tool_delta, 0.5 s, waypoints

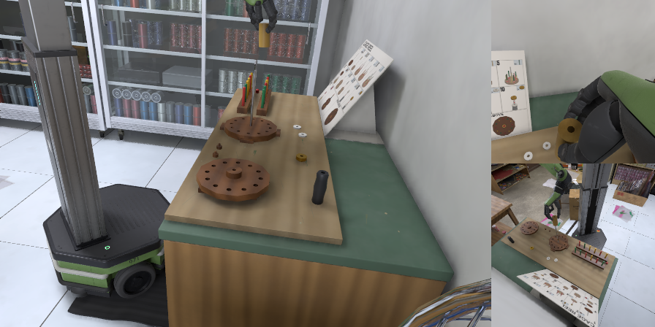R 58 103 1003, 34 90 26, 72 -7 -69, 26, tips 15 26 124, 24 67 125, 6 67 125, -11 43 56. Base. Camera 1169, 3 48 88, 100 -7 0

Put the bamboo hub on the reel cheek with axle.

R467500507510498493485t501509498i499495499m500495498r500500500 B500500500
